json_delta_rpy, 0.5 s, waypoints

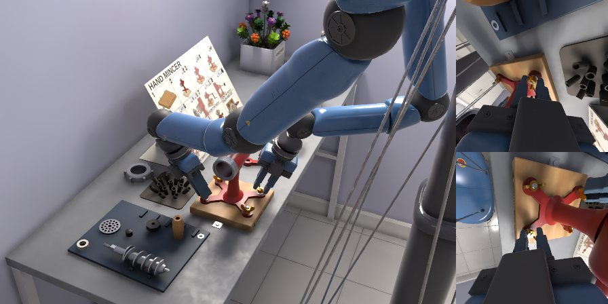R 329 -100 57, 37 9 -92, 89 24 38, 20. L 463 -9 56, -44 -12 -89, 78 -54 -32, 20. Base. Camera -40 945 901, 34 -76 -55, -91 -42 1

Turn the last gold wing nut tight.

{"right": {"position": {"x": -0.8, "y": -2.5, "z": -0.9}, "rotation": {"roll": 16.9, "pitch": 15.1, "yaw": -54.5}, "grip": 0.21}, "left": {"position": {"x": 0.1, "y": -0.3, "z": -0.7}, "rotation": {"roll": -19.8, "pitch": -16.8, "yaw": -48.9}}, "base": {"forward": 0.1, "left": -0.1, "turn_left": 0.0}}
